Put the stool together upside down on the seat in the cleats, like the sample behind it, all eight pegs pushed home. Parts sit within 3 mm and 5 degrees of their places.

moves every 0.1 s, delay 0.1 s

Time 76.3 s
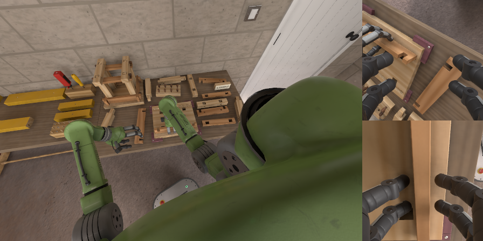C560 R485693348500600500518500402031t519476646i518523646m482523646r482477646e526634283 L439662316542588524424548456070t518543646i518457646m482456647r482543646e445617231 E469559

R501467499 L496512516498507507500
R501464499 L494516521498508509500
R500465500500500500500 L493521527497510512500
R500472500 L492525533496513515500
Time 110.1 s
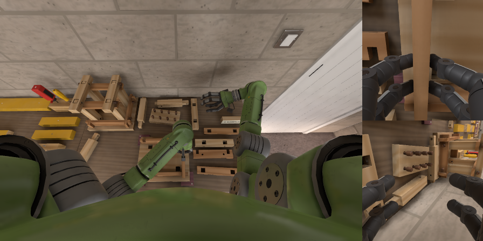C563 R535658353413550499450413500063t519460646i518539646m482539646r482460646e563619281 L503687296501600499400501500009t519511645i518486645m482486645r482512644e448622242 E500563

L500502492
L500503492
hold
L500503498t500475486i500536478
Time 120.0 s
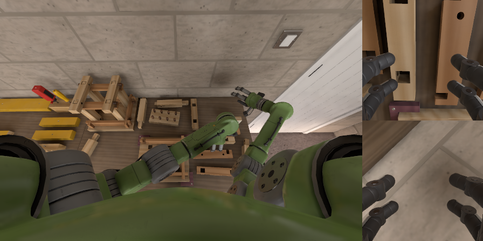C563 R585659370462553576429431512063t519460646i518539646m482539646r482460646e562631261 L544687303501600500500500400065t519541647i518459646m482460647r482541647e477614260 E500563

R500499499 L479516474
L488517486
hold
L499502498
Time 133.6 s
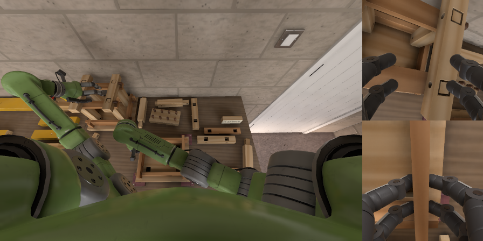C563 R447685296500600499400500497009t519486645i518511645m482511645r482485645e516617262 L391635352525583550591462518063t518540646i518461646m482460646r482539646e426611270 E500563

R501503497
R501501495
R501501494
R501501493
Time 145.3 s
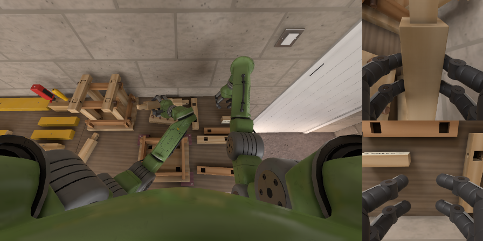C564 R560657353500600499400500497032t518476647i518524646m482524647r482476647e553611278 L465657352436550558505426568035t519524646i518473646m482473646r482525646e460642255 E500563

hold
R499499499
hold
B498502500
B493507500
B486515500
B478523500
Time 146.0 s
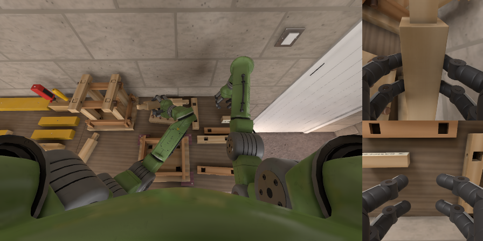C564 R560657352499600499400499497032t518476647i518524646m482524647r482476647e551611276 L465657351436550558505427568035t519524646i518473646m482473646r482525646e457642253 E500563

B470531500
B464537500
B459542500
B456546500
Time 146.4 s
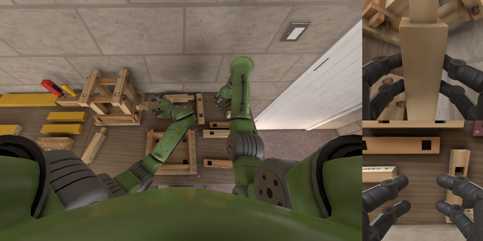C564 R559656352500600499400499497032t518476647i518524646m482524647r482476647e550611275 L464657351436550558505426568035t519524646i518473646m482473646r482525646e456642252 E500563

B453549500
B452550500
B453549500
B455547500
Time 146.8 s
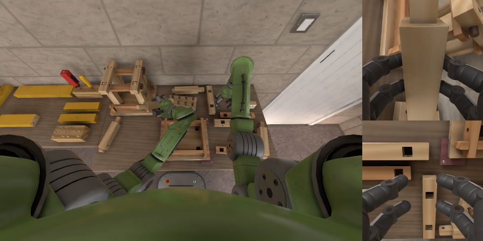C564 R560657353500600499400499497032t518476647i518524646m482524647r482476647e551611276 L465657352436550558505426568035t519524646i518473646m482473646r482525646e457642253 E500563

B457545499
Lt500473489 B461540499
B466535500
B472529500
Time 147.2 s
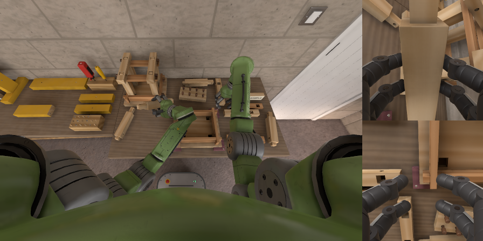C563 R561656353500600499400500497032t518476647i518524646m482524647r482476647e552611278 L466657353436550559504426567035t519524646i518473646m482473646r482525646e459642255 E500563

B479521500
B487513500
hold
hold
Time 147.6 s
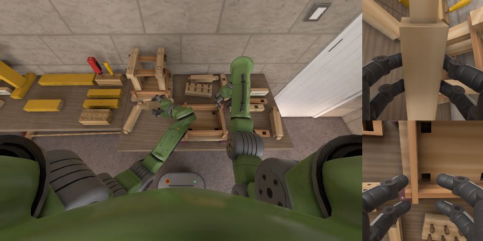C563 R561656353500600499400500497032t518476647i518524646m482524647r482476647e555611280 L466657353436550559504426567035t519524646i518473646m482473646r482525646e461642257 E500563

hold
hold
hold
hold
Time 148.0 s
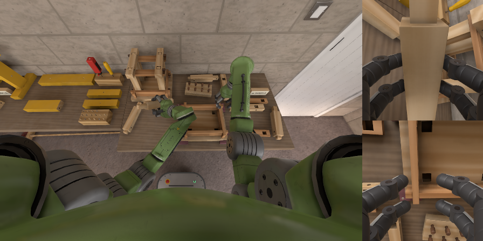C564 R560657352499600499400499497032t518476647i518524646m482524647r482476647e552611277 L465657352436550558505427568035t519524646i518473646m482473646r482525646e459642255 E500563

hold
hold
hold
hold
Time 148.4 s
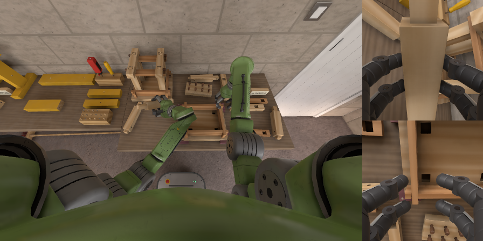C563 R560656353500600499400500497032t518476647i518524646m482524647r482476647e553611279 L465657352436550559505426568035t519524646i518473646m482473646r482525646e460642256 E500563

L507498500500503502500
L513497499500505505500
L519497499500508507500
L524496500500510509500
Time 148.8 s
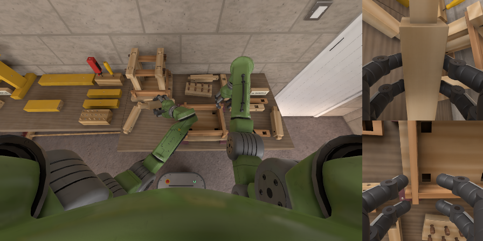C564 R560657352500600499400500497032t518476647i518524646m482524647r482476647e553611278 L469656352436547561511427567035t519524646i518473646m482473646r482525646e461642255 E500563

L531495502500512512500
L537494503500515514500
L542495503500518517500
L545494503500521519500
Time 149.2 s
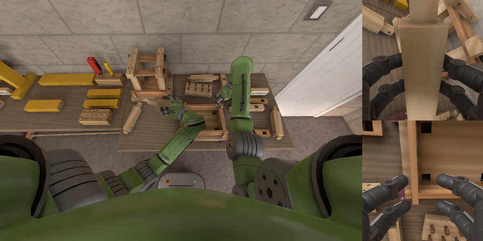C564 R560657353500600499400500497032t518476647i518524646m482524647r482476647e553611278 L483654354442536573537432563035t519524646i518473646m482473646r482525646e464642256 E500563

L543494502500522520500
L540494502500522520500
L534495502499522520500
L530495502499522520500
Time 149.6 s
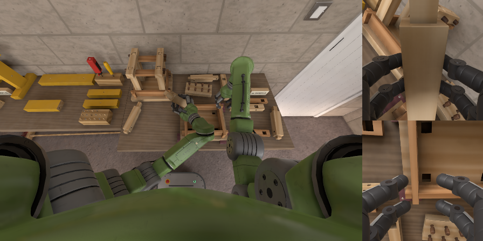C564 R560657353500600499400499497032t518476647i518524646m482524647r482476647e553611278 L501652356458522588572449547035t519524646i518473646m482473646r482525646e465642255 E500563

L524496501500522520500
L519497501500522519500
L514499501500522519500
L510501500500521519500
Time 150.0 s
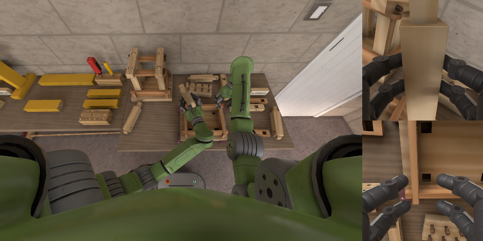C564 R560657353499600499400499497032t518476647i518524646m482524647r482476647e553611278 L513651357483515597594474521035t519524646i518473646m482474646r482525646e460643251 E500563

L507507500500518516500
L505511500500514513500
L504514500500511510500
L503519499500507506500
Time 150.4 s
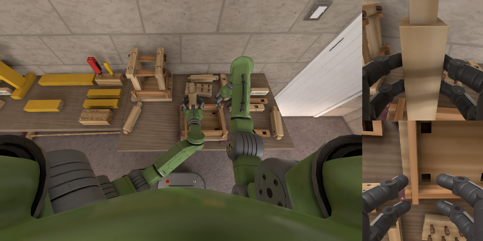C563 R560657353500600499400499497032t518476647i518524646m482524647r482476647e553611278 L517654358503513599600496498035t519524646i518473646m482474646r482525646e455641247 E500563

L501520499500504503500
L500512499
L499504499
L499500498500500500500
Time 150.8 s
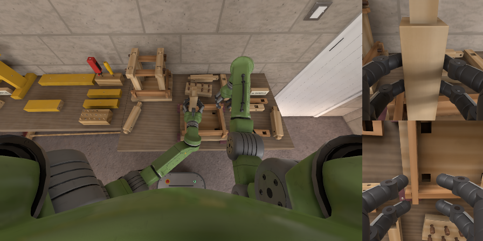C564 R560657353500600499400500497032t518476647i518524646m482524647r482476647e553611278 L518661358508514599600500492035t519524646i518473646m482474646r482525646e455641247 E500563

hold
L499499499
L497500500
L496502501500501500500
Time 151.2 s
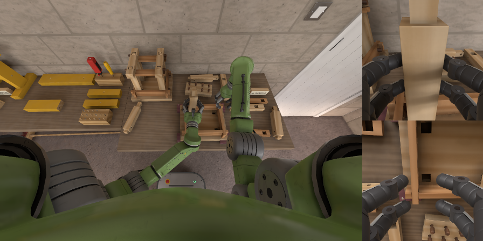C563 R560657353500600499400500497032t518476647i518524646m482524647r482476647e553611278 L517661358508514599600501492035t519524646i518473646m482474646r482525646e454641247 E500563

L496503502
L496503502
L496503501
L496503501
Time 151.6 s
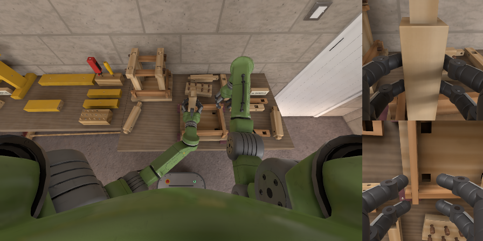C564 R560657353500600499400500497032t518476647i518524646m482524647r482476647e553611278 L516663359508514599600501491035t519524646i518473646m482474646r482525646e454641247 E500563

L496503501500501500500
L497503501
L498504500
L499504499501500500500
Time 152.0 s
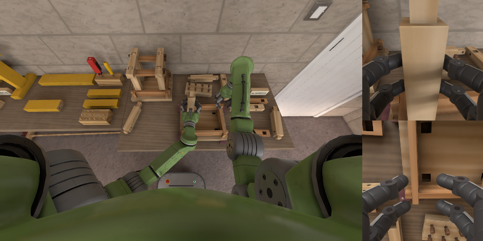C563 R560657353500600499400500497032t518476647i518524646m482524647r482476647e553611278 L515665360509514599600501490035t519524646i518473646m482474646r482525646e454642247 E500563

L499505499
L499504499
L499504499
L499505499
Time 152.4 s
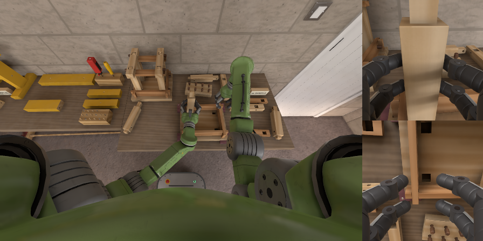C564 R560657353500600499400500497032t518476647i518524646m482524647r482476647e553611278 L515667360509513599600501490035t519524646i518473646m482474646r482525646e454642247 E500563

L499505499
L499504499
L499504499
L499504499
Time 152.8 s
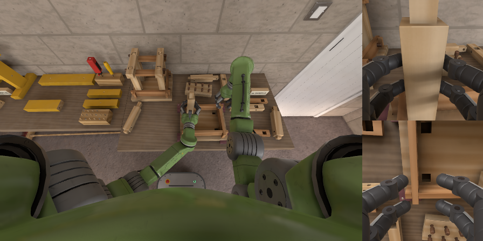C564 R560657353500600499400500497032t518476647i518524646m482524647r482476647e553611278 L515669360509513599600501490035t519524646i518473646m482474646r482525646e454642247 E500563

L500503499
hold
hold
L499499499
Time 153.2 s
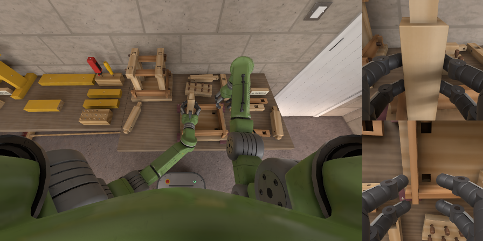C563 R560657353500600499400500497032t518476647i518524646m482524647r482476647e553611279 L515670360509513599600501490035t519524646i518473646m482474646r482525646e455642248 E500563

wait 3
L500499499
hold
L499499499i500542479m500541479
hold
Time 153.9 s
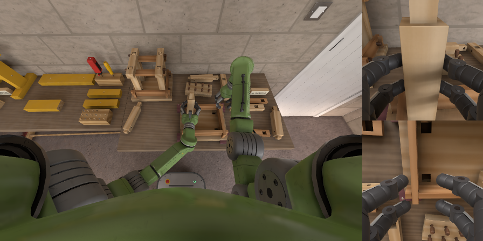C563 R560657353500600499400500497032t518476647i518524646m482524647r482476647e553611278 L515670360509514599600501490035t519524646i518473646m482474646r482525646e454642247 E500563

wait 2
Lt500481493i500531488m500530488r500471489
Lt500494499i500510498m500510498r500491498
Lt500501500i500499500m500499500r500501500
Lt500501500i500499500m500499500r500501500
Lt500501500i500499500m500499500r500501500
Lt500502500i500498500m500498500r500501500
Lt500503500i500497500m500497500r500503500
Li500497500m500497500
Lt500502500i500499500r500503500
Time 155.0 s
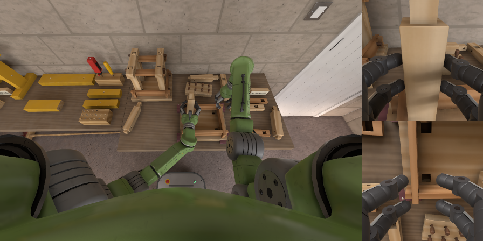C563 R560657353500600499400500497032t518476647i518524646m482524647r482476647e553611278 L515670360509513599600501490046t519530646i518468646m482469646r482530646e454642247 E500563

Lt500502500
L499499496t500504500i500498500m500497500r500504500
L498496483t500505500i500496500m500496500r500505500
L495493471500499499500i500497500m500497500r500503500
L486493469499495496500t500503500i500497500m500497500r500503500
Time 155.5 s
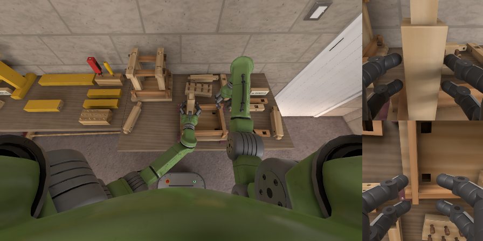C564 R560657353499600499400499497032t518476647i518524646m482524647r482476647e553611278 L514669356509514599600501491052t519534646i518466646m482466646r482534646e451642244 E500563

L474495476499489492500i500498500
L462500490498483487500
L454505502498478483500
L450507507497475482500
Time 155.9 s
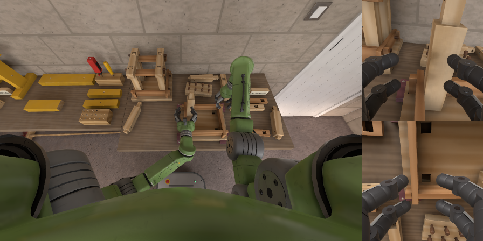C563 R560656353500600499400500497032t518476647i518524646m482524647r482476647e553611279 L502668349494516599599487508056t519536646i518464646m482464646r482536646e447642241 E500563

L450507508497475482500
L449506508497475482500
L449506507497474482500
L448507507497474482500
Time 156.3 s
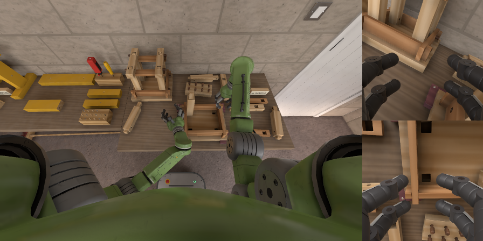C564 R560657353500600499400499497032t518476647i518524646m482524647r482476647e553611278 L480672352466526590584464542057t519536646i518464646m482464646r482536646e448642241 E500563

L448507508497475482500
L448506508497475482500
L449505508497474482500
L453505508497474482500
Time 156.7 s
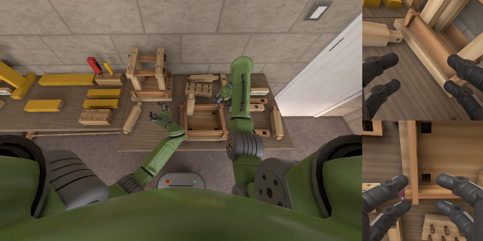C563 R560657353500600499400500497032t518476647i518524646m482524647r482476647e553611279 L458675355445541573552449568057t519536646i518464646m482464646r482536646e452641245 E500563

L457505507497475481500
L461504506497475481500
L467502506497475482500
L473501505497475482500
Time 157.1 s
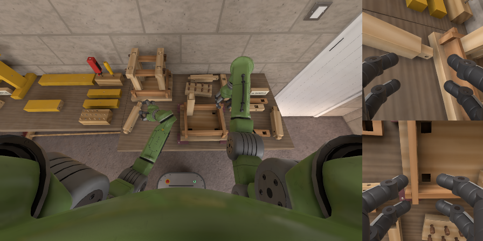C563 R560657353500600499400500497032t518476647i518524646m482524647r482476647e553611278 L441678357437560549510443582057t519536646i518464646m482464646r482536646e455640255 E500563

L478501504497476482500
L482500503497476482500
L484499503497476482500
L485500503497476482500
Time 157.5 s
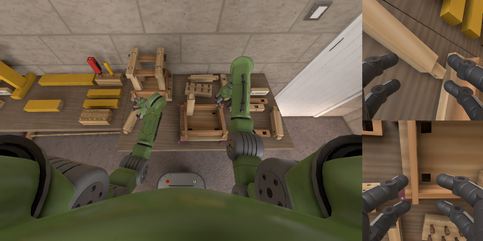C564 R560657353500600499400500497032t518476647i518524646m482524647r482476647e553611278 L432679358442577525467450580057t519536646i518464646m482464646r482536646e455635268 E500563

L485500503497476482500
L485500502497476482500
L486500502497476482500
L486500502497476482500
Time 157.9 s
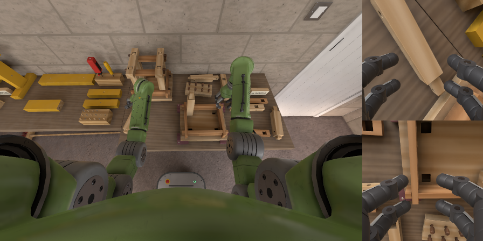C564 R560657352500600499400500497032t518476647i518524646m482524647r482476647e553611278 L426680359459591504430466563057t519536646i518464646m482464646r482536646e451629281 E500563

L485501502497476482500
L485504502497477482500
L486508501497478483500
L490514500498484487500
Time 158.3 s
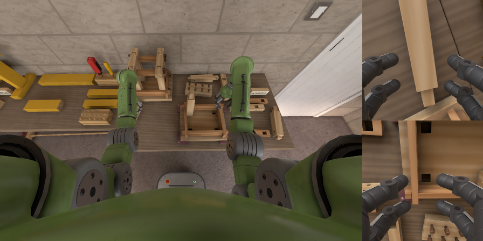C564 R560657352500600499400500497032t518476647i518524646m482524647r482476647e553611278 L421682359485598489407490536057t519536646i518464646m482464646r482536646e442621291 E500563

L494517500499490492500
L497512499500495497500
hold
hold
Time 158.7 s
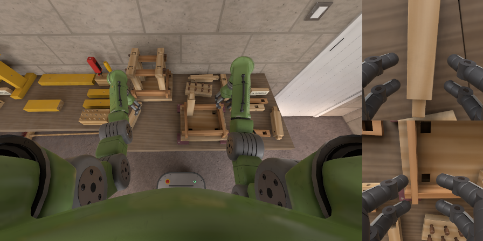C564 R560657352500600499400500497032t518476647i518524646m482524647r482476647e554611278 L419688360497599486403500523057t519536646i518464646m482464646r482536646e439620293 E500563

hold
L502508498500502500500
L503517498500504500500
L503522498
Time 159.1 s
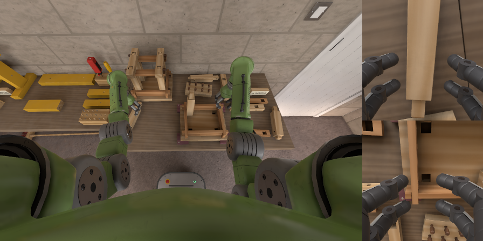C564 R560656352500600499400500497032t518476647i518524646m482524647r482476647e553611278 L419690359497599486403500524057t519536646i518464646m482464646r482536646e439622293 E500563

L501521499500501500500t500498500i500503500m500503500r500497500
L500518499t500497500i500505500m500505500r500495500
L500515499t500488498i500517497m500517497r500483497
L500508499t500499500i500501500m500501500r500499500
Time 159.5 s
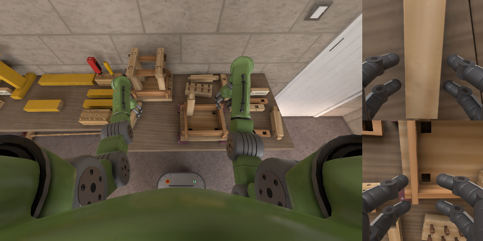C564 R560657352500600499400500497032t518476647i518524646m482524647r482476647e553611278 L420699359497599486404500526051t519534646i518467646m482467646r482533646e439623294 E500563

Lt500501501i500498501m500498501r500502501
Li500494501m500494501r500505501
Lt500498501i500502501m500502501r500498501
Lt500491500i500505500m500505500r500495500
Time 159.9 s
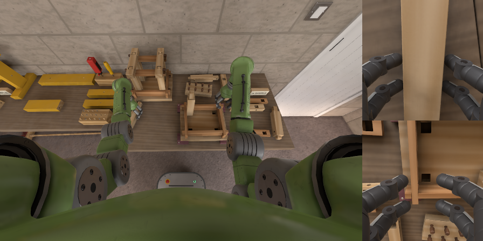C564 R560657352500600499400500497032t518476647i518524646m482524647r482476647e553611278 L420700359497599486404500526049t519533647i518468647m482468646r482532646e439623294 E500563

Lt500494500i500506500m500510500
Lt500494500i500506500m500505500r500495500
Lt500500499i500501500m500500499r500499500
Lt500487496i500516495m500515495r500484495
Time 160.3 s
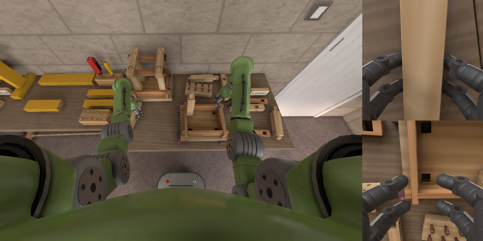C564 R560657352500600499400500497032t518476647i518524646m482524647r482476647e553611278 L420700359497599486404500526039t519527647i518472647m482472647r482528647e439623294 E500563

Lt500477491i500531488m500531488r500469488
Lt500469486i500541479m500541480r500459480
L501496499i500541480m500541480
L501486499t500471487
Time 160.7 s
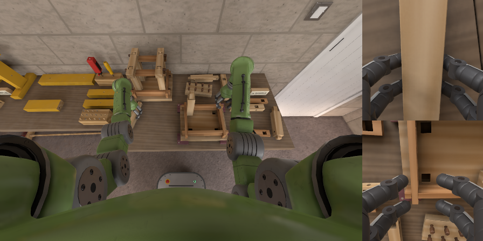C564 R560657352500600499400500497032t518476647i518524646m482524647r482476647e553611278 L420700359497599486404500526035t519525646i518474646m482474646r482525646e439623294 E500563

L500475499r500462481
L500467499
L500466498e500494500
L500477499e500496502
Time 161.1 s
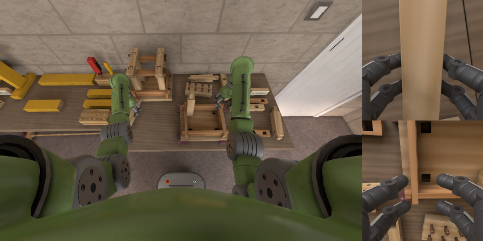C564 R560656352500600499400500497032t518476647i518524646m482524647r482476647e553611278 L420688359496599487404500526035t519525646i518474646m482474646r482525646e440621292 E500563

L501491499e500498503
Le500499503
hold
B499500500
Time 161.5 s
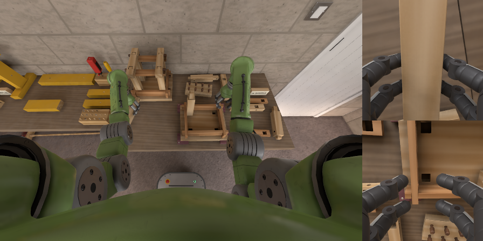C564 R560656352500600499400500497032t518476647i518524646m482524647r482476647e553611278 L420686359496599486404500526035t519525646i518474646m482474646r482525646e440621292 E500563

L500498499 B492497500
B478491500
B464485500
B453481500
